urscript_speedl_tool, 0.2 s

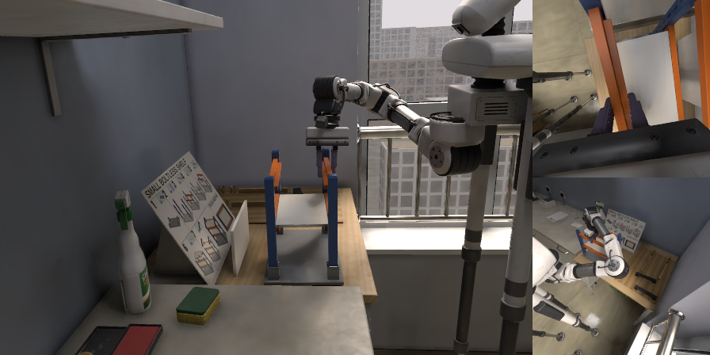R 146 332 1133, -5 98 -20, -100 -4 7, 24. Base. Camera 579, -1 28 96, 100 5 0

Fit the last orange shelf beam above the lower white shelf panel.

speedl(in_tool([-0.001, -0.001, 0.003, 0.00, 0.00, 0.00]), a=5)
rq_move(164)
set_base([0.000, 0.000, 0.00])
